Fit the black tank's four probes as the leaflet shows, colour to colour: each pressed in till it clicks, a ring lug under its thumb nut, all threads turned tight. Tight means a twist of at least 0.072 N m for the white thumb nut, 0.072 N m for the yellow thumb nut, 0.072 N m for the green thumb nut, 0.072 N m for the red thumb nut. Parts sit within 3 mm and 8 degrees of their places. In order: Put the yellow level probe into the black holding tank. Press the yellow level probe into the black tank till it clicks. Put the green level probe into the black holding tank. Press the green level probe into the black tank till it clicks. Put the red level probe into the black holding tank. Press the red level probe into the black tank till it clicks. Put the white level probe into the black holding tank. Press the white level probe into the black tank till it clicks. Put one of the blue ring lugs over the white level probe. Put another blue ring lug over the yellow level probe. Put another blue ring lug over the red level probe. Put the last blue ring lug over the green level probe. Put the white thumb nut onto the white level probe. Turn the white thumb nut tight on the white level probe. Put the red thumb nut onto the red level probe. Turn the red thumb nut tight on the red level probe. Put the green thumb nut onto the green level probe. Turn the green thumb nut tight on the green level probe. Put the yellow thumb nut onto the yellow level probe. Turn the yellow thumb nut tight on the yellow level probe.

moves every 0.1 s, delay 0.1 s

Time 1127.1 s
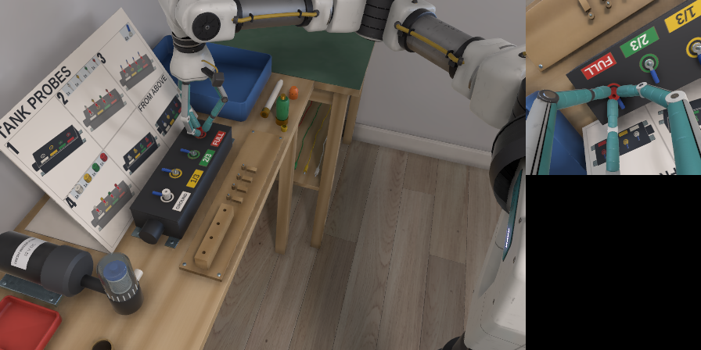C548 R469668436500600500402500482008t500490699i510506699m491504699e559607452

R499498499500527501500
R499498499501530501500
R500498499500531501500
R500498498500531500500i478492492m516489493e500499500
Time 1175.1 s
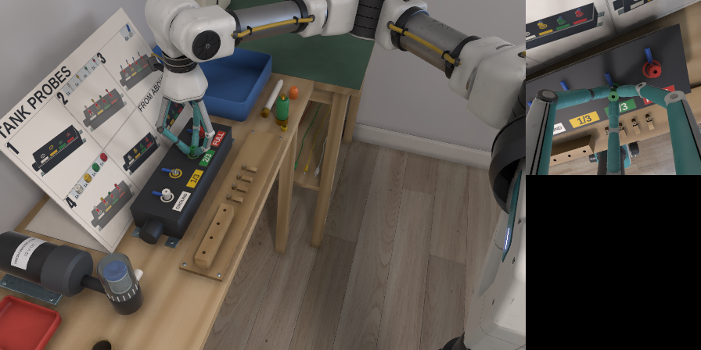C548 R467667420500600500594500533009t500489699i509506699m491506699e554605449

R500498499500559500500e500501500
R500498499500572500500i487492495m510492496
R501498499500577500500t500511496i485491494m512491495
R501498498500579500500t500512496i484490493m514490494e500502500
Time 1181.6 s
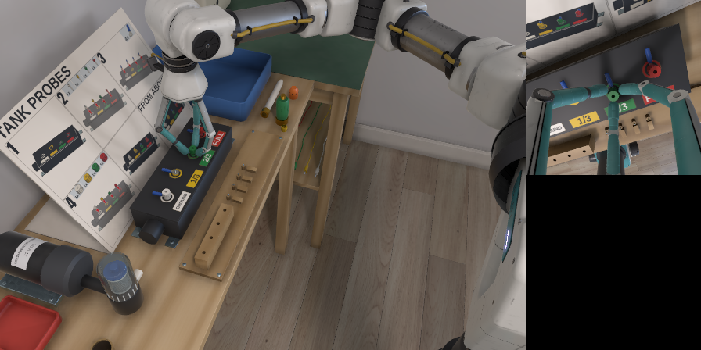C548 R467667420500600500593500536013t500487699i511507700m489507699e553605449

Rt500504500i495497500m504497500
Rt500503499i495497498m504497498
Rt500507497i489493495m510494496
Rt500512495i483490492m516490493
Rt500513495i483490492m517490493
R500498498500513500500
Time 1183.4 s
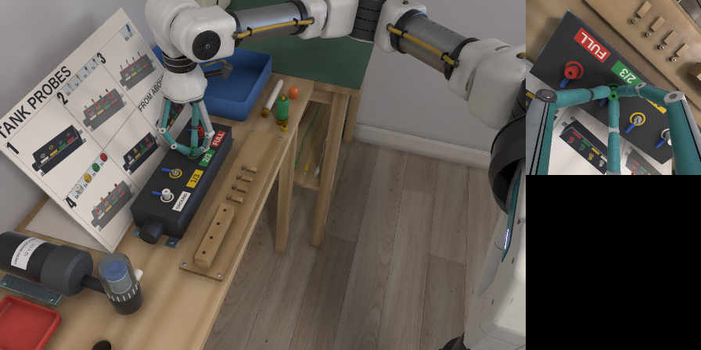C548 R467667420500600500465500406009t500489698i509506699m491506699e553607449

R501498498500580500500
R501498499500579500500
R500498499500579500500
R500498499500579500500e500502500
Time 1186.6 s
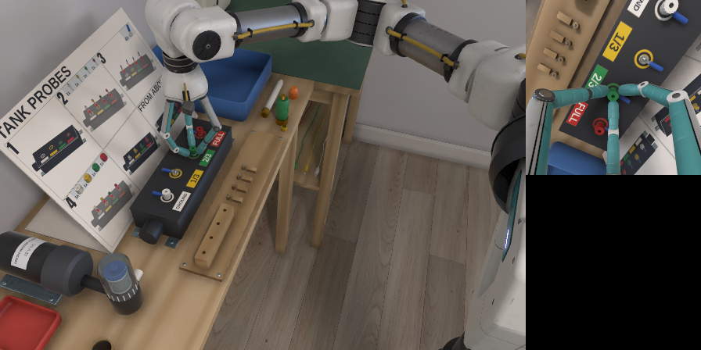C548 R467667420500600500400500509015t500487699i512508700m488507699e553608449

R501498499500420500500
R501498499500420500500e500497501
R501499499501420500500
R500498499501421500500t500499501m500501500
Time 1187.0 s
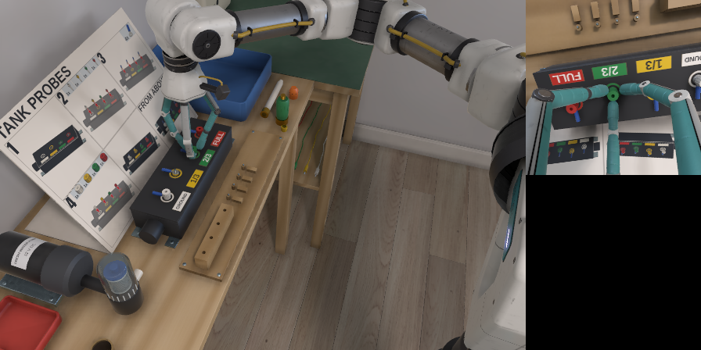C548 R467667420500600500430499428018t500486699i514509700m487507699e554607449

R501499499501421500500t500498501m499501500
R500499499500421500500e500497500
R501499498500420500500
R501499498501420500500
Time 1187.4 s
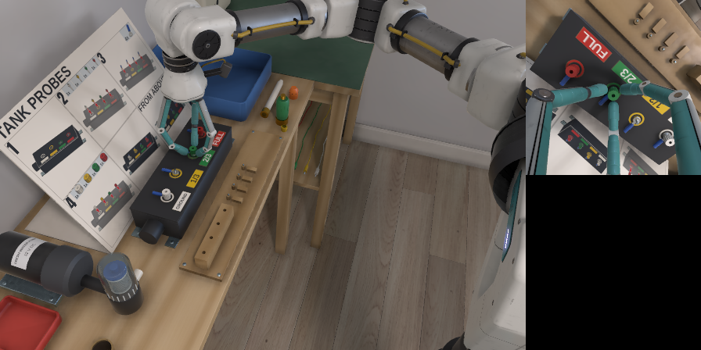C548 R467667420500600500512500401020t500484699i514509700m486508699e554606449

R501498498501420500500
R500499499501421500500e500497500
R500498499500421500500
R500498499500421500500
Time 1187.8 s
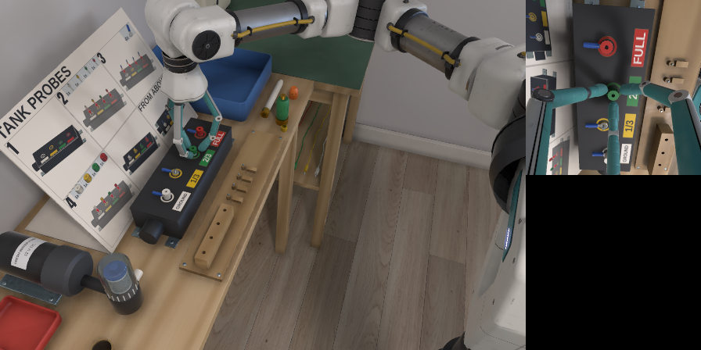C548 R467667420500600500585500447020t500484700i514509700m486508699e553605449

R501498499500420500500
R501499499500424500500e501498501
R500499499500445500500
R500499499500469500500
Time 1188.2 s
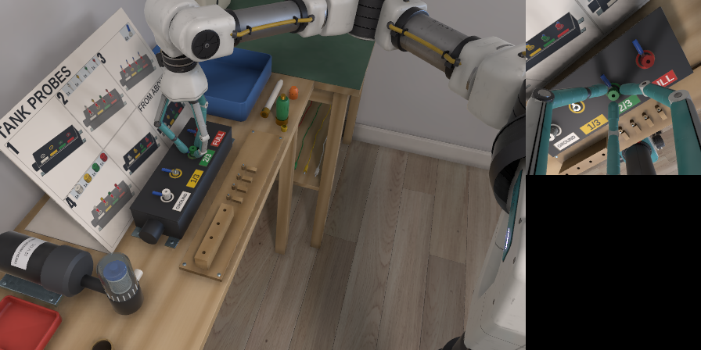C548 R467667420500600500596500527020t500484700i514509700m486508699e553604449

hold
R501499498
hold
hold
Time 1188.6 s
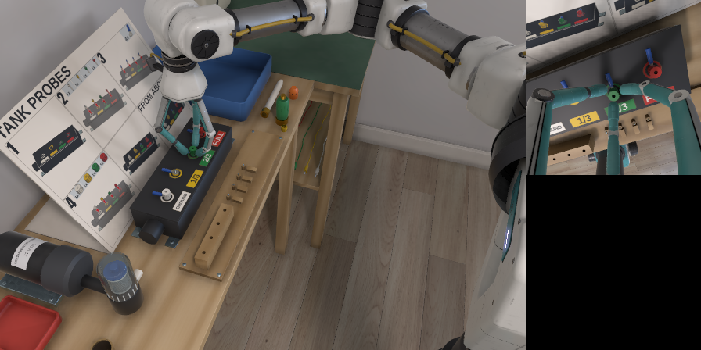C548 R467667420500600500593500537020t500484700i514509700m486508699e553604449

Rt500505500i496497500m504498500
hold
Rt500505500i496497500
Rt500501500i499499500m504498500
Rt500501500i498499499m501499500
Rt500507497i491495496m507496497
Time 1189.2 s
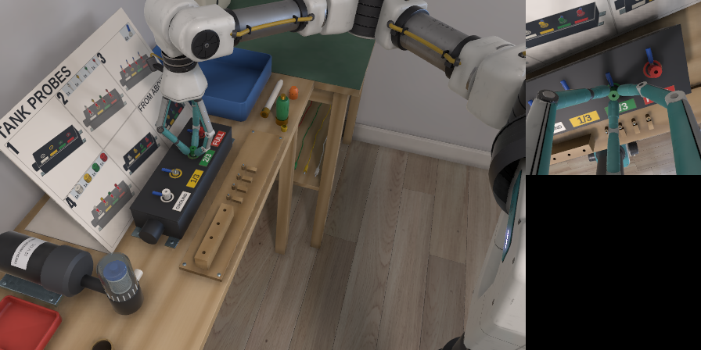C548 R467667420500600500593500537010t500489699i510506699m490506699e553604449

Rt500512496i485491494m512493495
Rt500510496i487492495
R501498499501513501500
R501498499501537501500
R501498499500559501500
R501498499500573500500e500502500
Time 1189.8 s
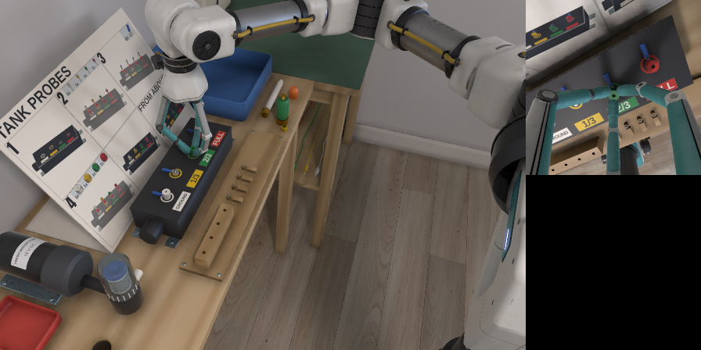C548 R467667420500600500600500506009t500489699i510506699m491505699e554605450

R500498499500578500500
R500498499500579500500t500511496i485492494m513493494
R501498499500580500500t500513495i483491493m515492493
R501498499500580500500t500513495i482490492m516492493e501501500
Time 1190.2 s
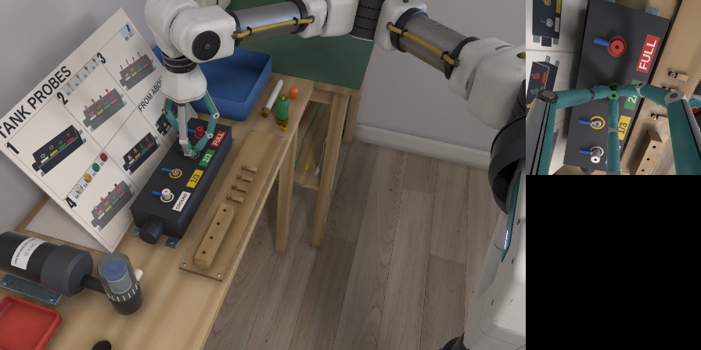C548 R467667420500600500569500427009t500490699i510506699m491505699e554606449

R501498499500580500500
R501498498500579500500
R501498498500579500500
R501498498500579500500e501503500
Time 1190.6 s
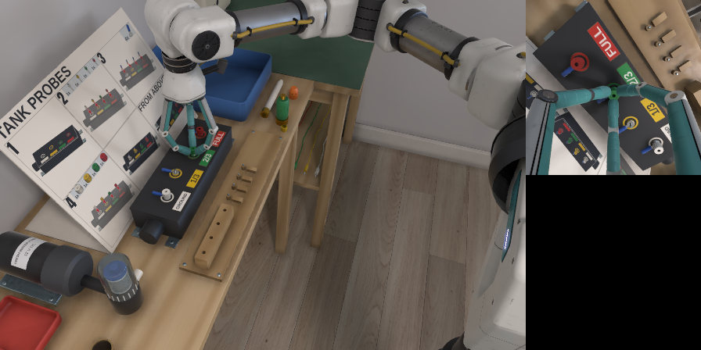C548 R467667420500600500487500401009t500490699i510506699m491505699e553606449

R501498498500580500500
R501498498500580501500
R501498498500580501500e500503500
R501498498500580501500
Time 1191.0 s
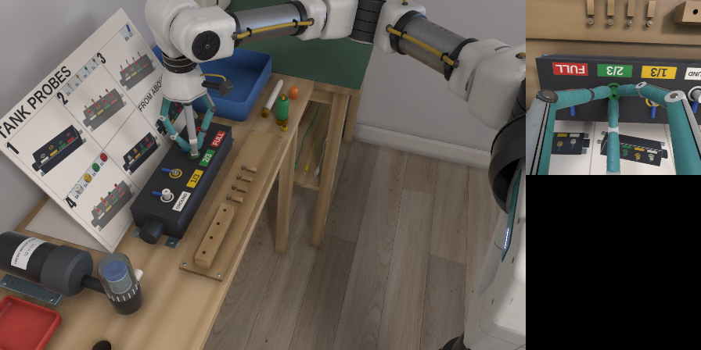C548 R467667420500600501414500448009t500490699i510506699m491505699e553607449

R500497498499580500500
R500497498499580500500e501502500
R500497498499579500500
R500497498500579500500
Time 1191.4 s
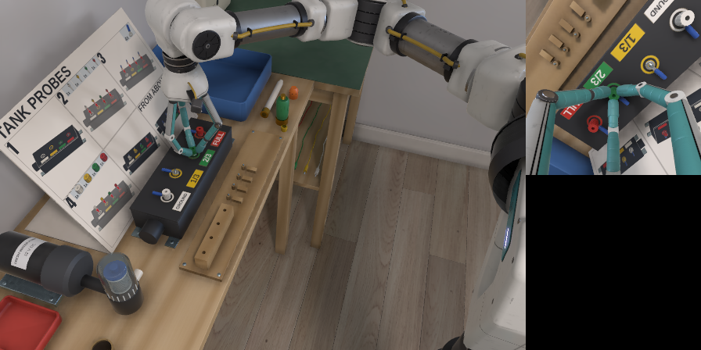C548 R467667420500600500406500535009t500490699i510506699m491505699e553608449

R500498498500579500500
R500498498500580500500e501503500
R500497498500580501500
R500497498500580500500
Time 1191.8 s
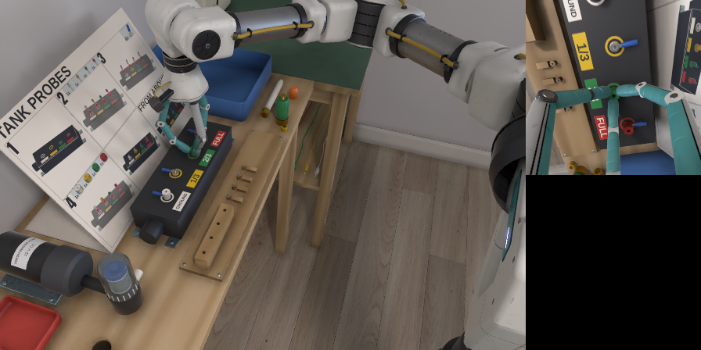C548 R467667420500600500468500595009t500490699i510506699m491505699e553609449

R500497499500580500500
R500497499500580500500e499504499
R500497499501566500500
R500497499501542500500
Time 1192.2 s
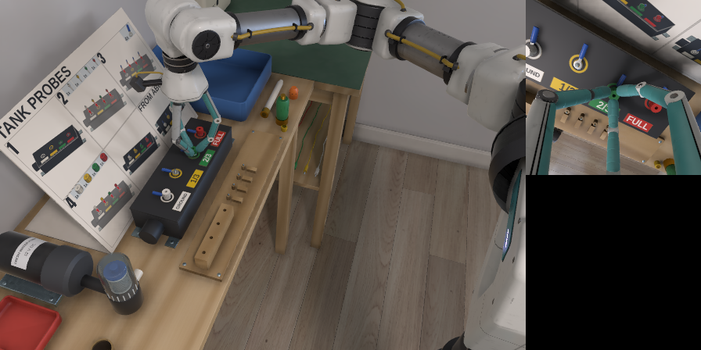C548 R467667420500600500552500586009t500490699i510506699m491505699e553610449

R500498499500520500500
Rt500508498i487493495m511495496
Rt500509497i486492494m513494494
Rt500511497i484491494m515493494
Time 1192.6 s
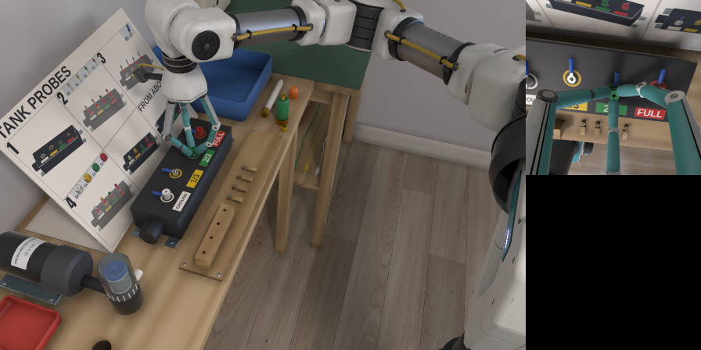C548 R467667420500600500566500575009t500489699i510506699m490506699e553611448

R500497499501496500500t500509497i487493495m512494495
R500497499501476500500t500503499i496497499m504498499
R500497499501453500500t500499500i501500500m499500500
R501498499500434500500t500498500i501500500m499501500e501497501
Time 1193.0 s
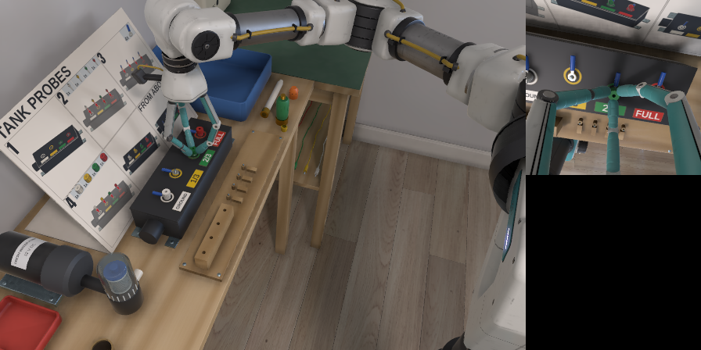C548 R467667420500600500549500587011t500489699i510507700m489506700e553611448

R501498499500426500500t500498500i502500500m499501500
R501499499500424500500t500498500i502501500m499502500
R501499498500423500500t500498500i502501500e501495501
R501499498500423500500
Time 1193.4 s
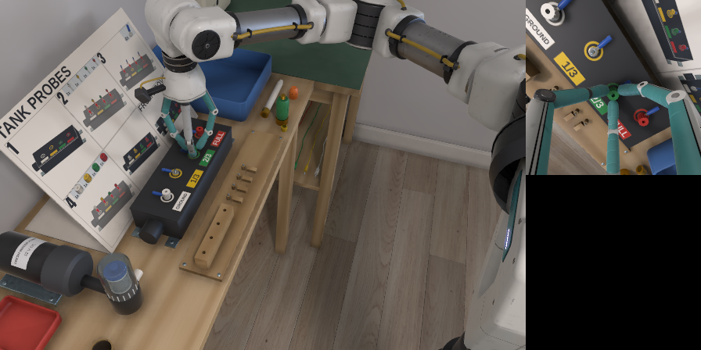C548 R467667420500600500468500595016t500486699i513507700m487508700e553609449

R501498498500423500500i501501500m499500500
R501499499501423500500t500499500m499500500
R500499499501422500500t500499500e500497501
R500499499501422500500i501500500
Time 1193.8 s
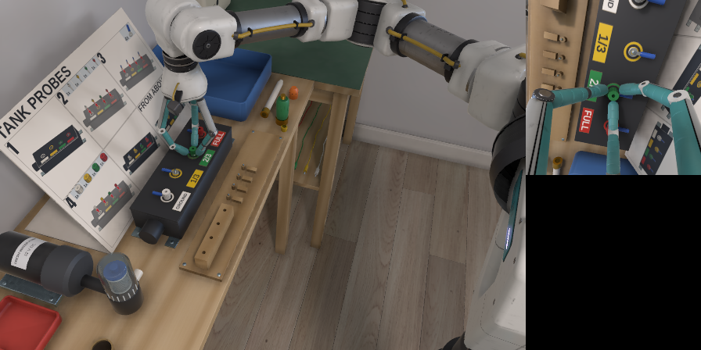C548 R467667420499600500407499537019t500484699i514508700m486508700e553608449

R500499499500423499500
R500498499500423500500
R501498499500423500500e502496501
R501498498501423500500
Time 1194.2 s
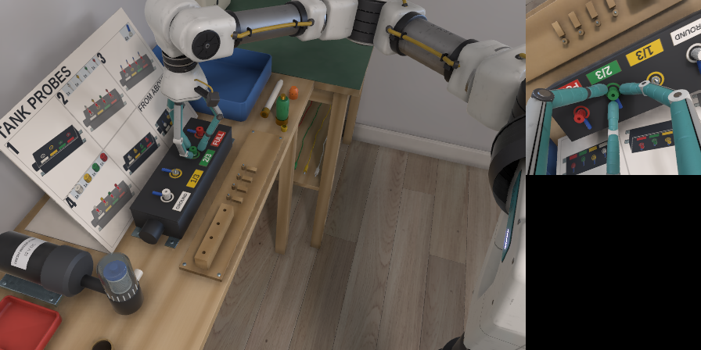C548 R467667420500600500412500453019t500484699i514508700m486508700e553607449

R501498499501423500500
R501499498501423500500
R500499499500423500500e499498500
R501499499500422500500
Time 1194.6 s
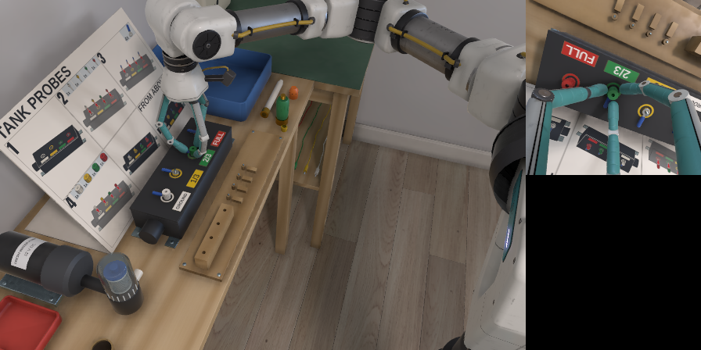C548 R467667420499600500478500402019t500484699i514508700m486508700e554606449

R501499499501422500500
R501499499501423500500
R500499499501423500500e500497500
R500499498501423500500
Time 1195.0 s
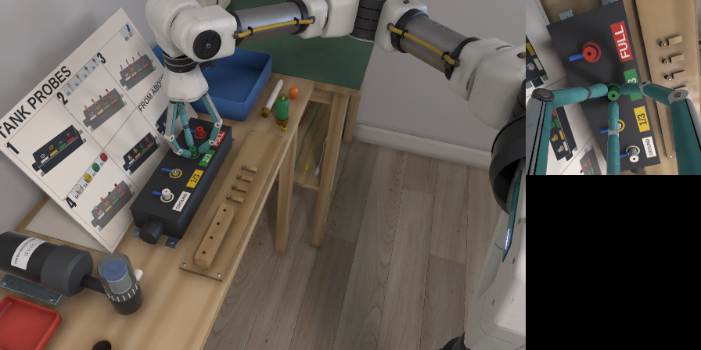C548 R467667420500600500560500420019t500484699i514508700m486508700e554606449

R500498498500427500500
R501498498500447500500
R500498499500470500500
hold
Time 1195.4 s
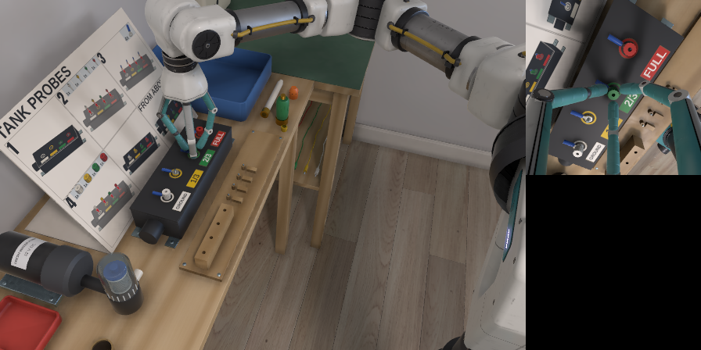C548 R467667420500600500597500474019t500484699i514508700m486508700e554605449

hold
hold
hold
Rt500505500i495497500m505498500
hold
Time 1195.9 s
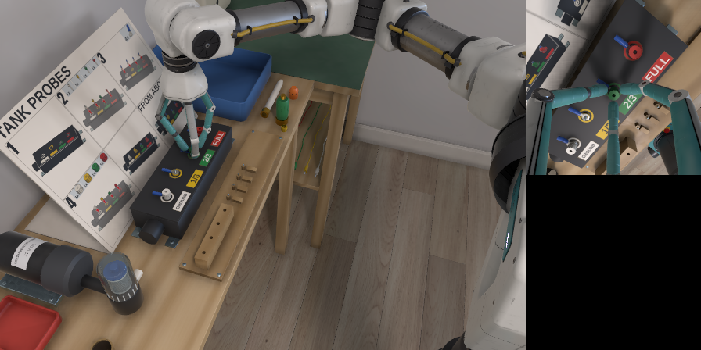C548 R467667420500600500597500477018t500485699i514508700m487507700e554605449

Ri495497500m505497500
Rt500501500i498499499m501499500
Rt500505498i492495497m507495497
Rt500511496i485492494m514492494
Rt500514495i481489492m518490492
Ri482490492
R501499498500513500500i482491492
R501499498500536500500t500510497i485493494m515491494e500500500
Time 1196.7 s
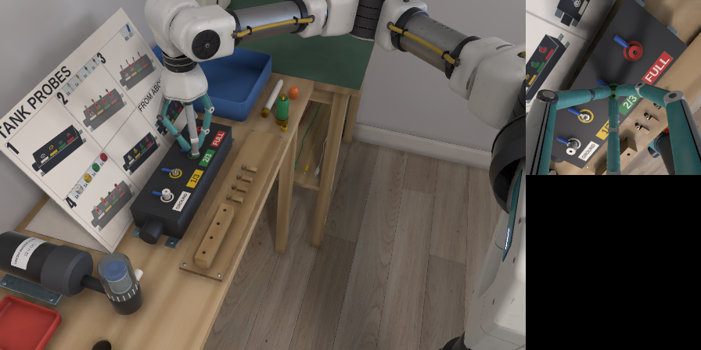C548 R467667420500600500597500476009t500490699i510505700m490506699e554605449

R501499498500557500500t500508497i487495495m512492495
R501498498500570500500
R501498498500575500500t500509497i486495495
R501498498500577500500t500511496i484494494m515491494e500502500
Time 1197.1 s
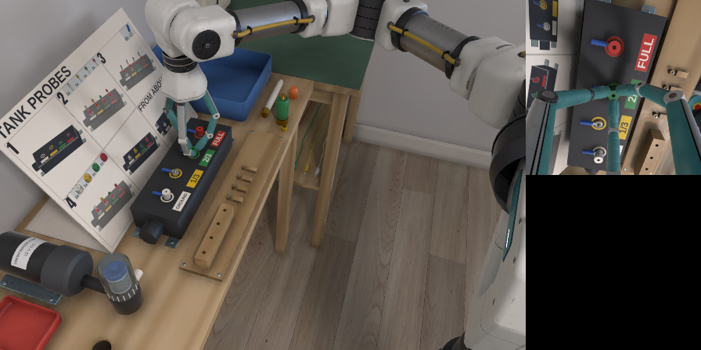C548 R467667420500600500566500425009t500489699i510504700m490506699e554606449

R501499498500577500500t500512496i482493493m516490493
R501499498500577500500t500513495m517490492
R500498498500577500500e500502500
R500498498500577500500
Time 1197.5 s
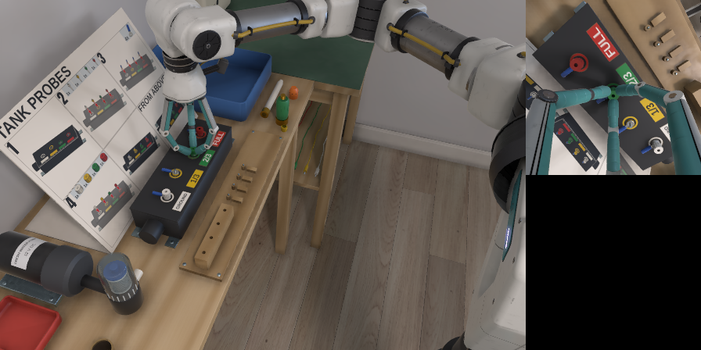C548 R467667420500600500486500401009t500489699i510505699m490505699e554606449

R500498498500577500500
R500498498500577500500e500502500
R500498499500577500500
R500498499500577500500
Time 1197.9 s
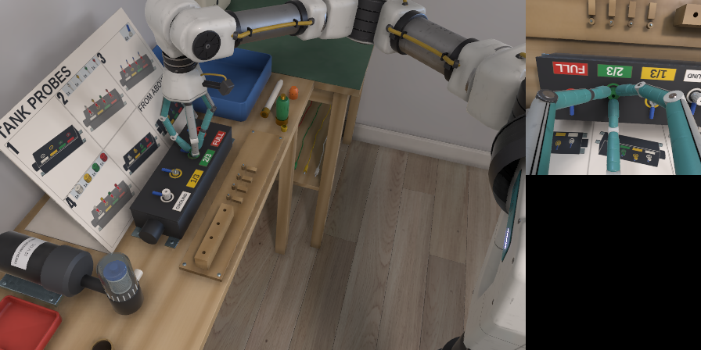C548 R467667420500600500416500446009t500490699i510505699m490506699e553607449

R500498499500578501500t500512496i481494493m517489492
R500498499500578501500t500508498i486498495m511491495e501503500
R500498498500577501500
R501498498500577500500i485498495m510489495
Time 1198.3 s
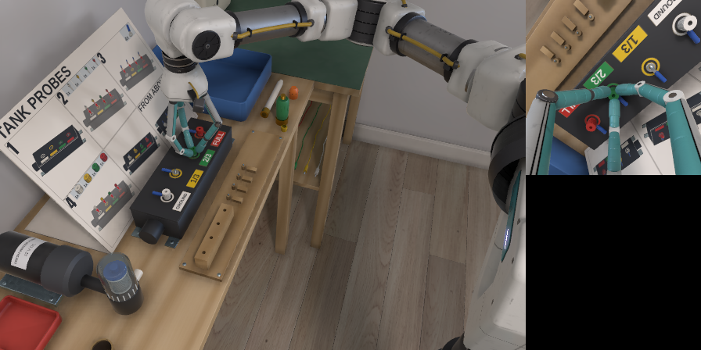C548 R467667420500600500404500529009t500489699i510505700m492507699e553608449

R501498498500577500500m509489495e501503500
R500498498500578500500t500509497i484498495m509487495
R500498498500578500500t500511496i482498494m511485494
R501499499500578500500t500508497i485501495m509485494
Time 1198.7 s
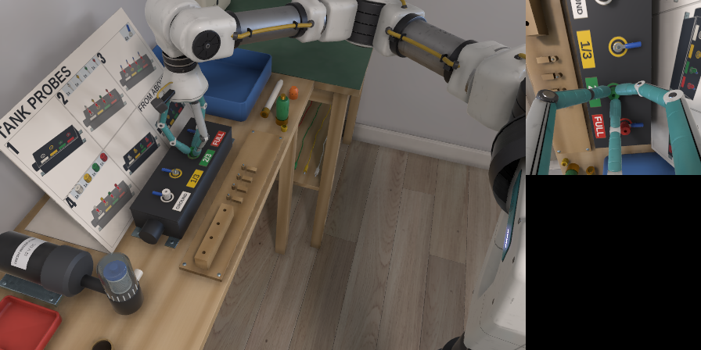C548 R467667420500600500460500592009t500490699i510502699m492509699e553609449

R501499499500577500500i486504496m509483494e501503500
R501498499500577501500t500508497i485505496m508481494
R501498499500564500500t500510496i482506495m507479494
R502498499500542500500t500511496i482507495m507477493
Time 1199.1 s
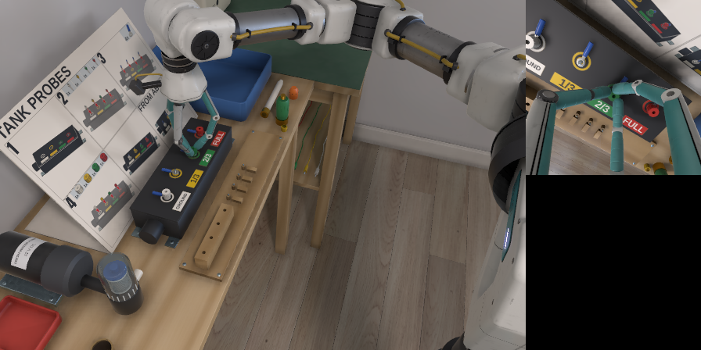C548 R466667420500600500544500590008t500490699i509499698m495511699e553610449

Rt500513496i482506495m507476493
Rt500514495
Rt501513495
Rt501513495m505476493
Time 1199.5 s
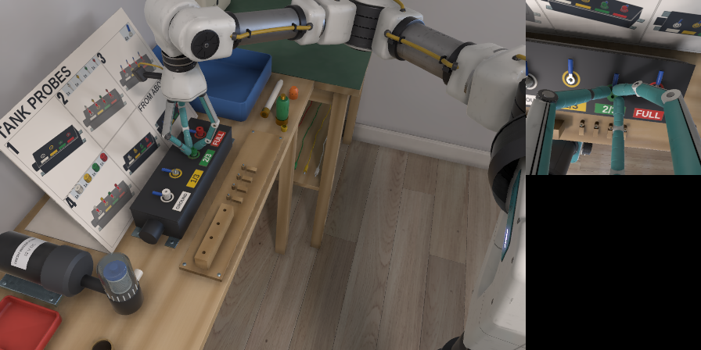C548 R467667420500600500566500576007t500489699i509500699m498510698e553610449

R502498497500496500500t500510496i486504496m507488495
R502498497500477500500t500503499i495501499m501494499
R502497497500455500500t500499500i501500500m499500500
R502497498501437500500t500498501i501501500m498500501e501495501
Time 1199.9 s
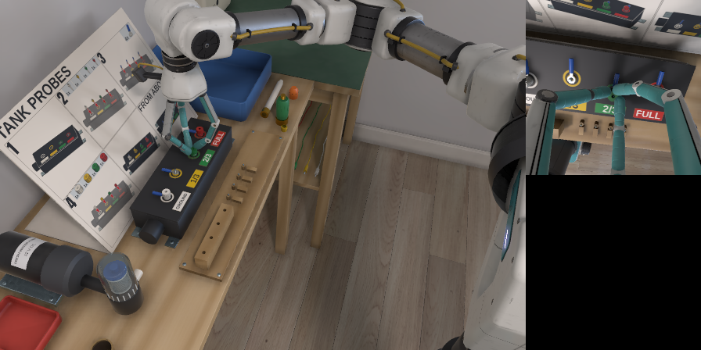C548 R467667420500600500556500583009t500489699i510501699m498512698e553610449

R501497498501429500500t500498500m498500500
R501498498501427500500t500498500i500501500m498500500
R501498499500427500500t500497499i501501499m497501499
R501499499500427499500t500498500e500497501
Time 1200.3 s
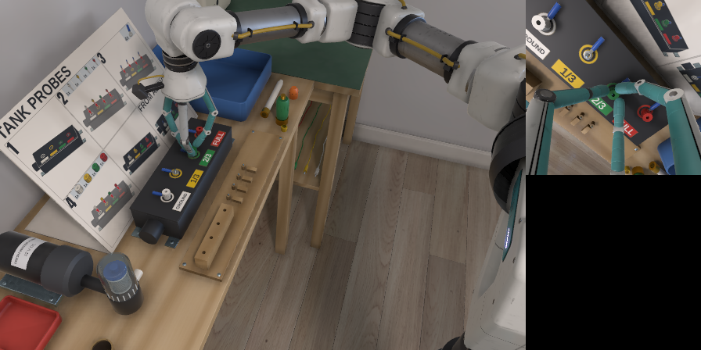C548 R467667420499600501483499598014t500486699i512502699m495512699e553609449

R501499499500427499500t500499500
R500499499500427500500i502502500m496499500
R500499499500427500500i501503500m495497501
R500498499500427500500i501503501e500496500
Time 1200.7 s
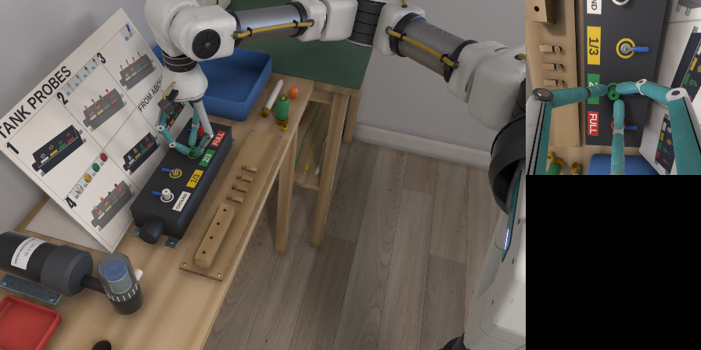C548 R467667420500600500416500554017t500484699i514504699m492512698e553608449

R501499499501431500500t500499501i500503501m496497502
R500500499501450500500m497498501
R501501498500472500500
R501501499500489500500i500501500
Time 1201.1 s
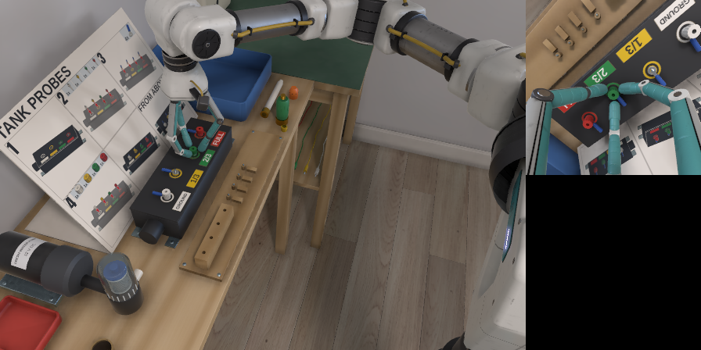C548 R467667420500600500401500488020t500483700i514507700m486509700e553607449

hold
hold
R500499498
hold
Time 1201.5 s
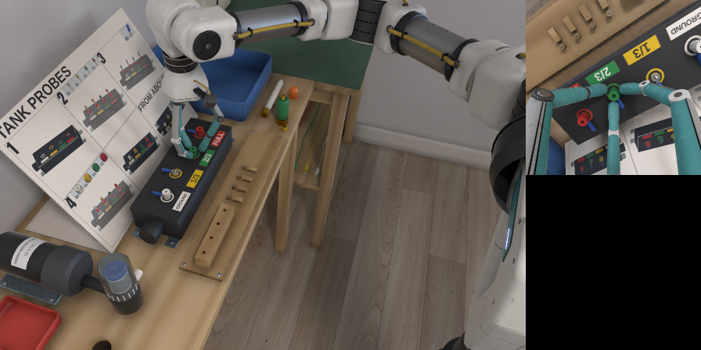C548 R467667420500600500402500482020t500483700i514508700m486508700e554607449

hold
hold
Rt500503500i497499500m502498500
Rt500506500i495498500m504497500
Ri496497500m504497500
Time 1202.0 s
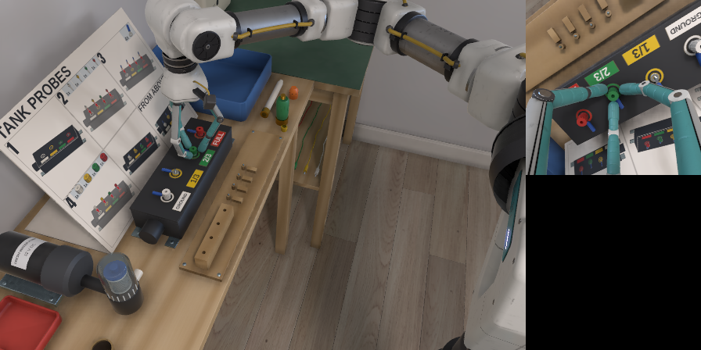C548 R467668420500600500402500482015t500486700i512507700m488507700e553608449

Rt500506500i496497500m505497500
Rt500501500i500499500m501500500
Rt500507497i492495497m508495497
Rt500513494i484491493m516490493
Rt500518493i479488490m522487490
R501498499500501500500m521487490
R500498500500509500500m520487490
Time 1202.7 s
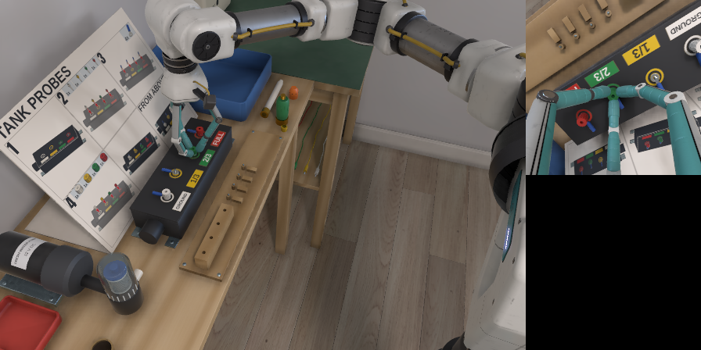C548 R467668420500600500402500483008t500489699i508506699m491506700e553608449

R499498500500519500500
R499498500500527500500i481487491
R500498500500530500500t500512496i486492494m511490494
R500498500500531500500m510489495
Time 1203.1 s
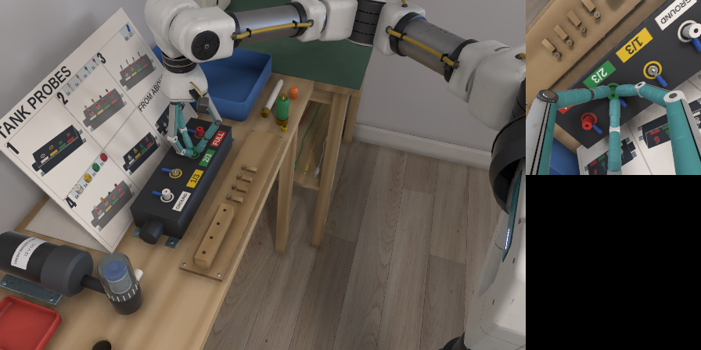C548 R467668420500600500400500507009t500489699i510504699m493507699e553608449

R501498500500531500500i484495494m509488495e501499501
R501498499500531500500t500513495i481495493m510487495
R500498499500531500500t500515495i478495492m512486494
R500498499501531500500t500516494i476494491m513485493
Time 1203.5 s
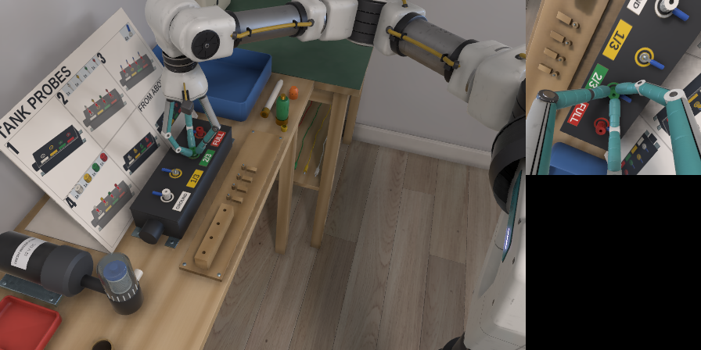C548 R467668420500600500409500541009t500489699i512503699m493507699e553608449

R500498499501531500500t500517493i475494490m514483491
R501498500501531500500i475496490
R501498500500530501500i475498491m514481491
R501498500500522501500i475500491m513480492
